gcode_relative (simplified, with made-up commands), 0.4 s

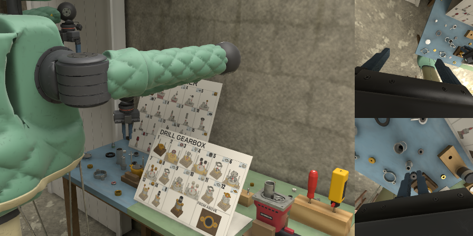R 600 99 157, 0 1 -100, 76 -65 0, 15. L 625 476 480, 0 0 -100, -3 -100 0, 110. Base. Camera -545 -955 762, 78 53 -32, 57 -82 1

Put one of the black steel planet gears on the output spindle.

T1 G91 G1 X-43.6 Y-77.3 Z8.4 A0.0 B-0.2 C11.6 S0.0
T2 G91 G1 X-0.1 Y0.0 Z0.1
